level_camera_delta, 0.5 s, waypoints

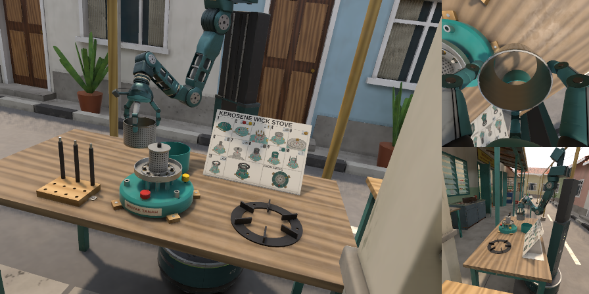R -277 377 1126, 0 100 0, 1 0 100, 119, tips 0 -68 153, 59 34 153, -59 34 153. Base. Camera 595, 4 36 93, 99 -12 0

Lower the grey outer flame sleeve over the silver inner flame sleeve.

R582396363499465500485t500517501i477486500m522486500 B500500500
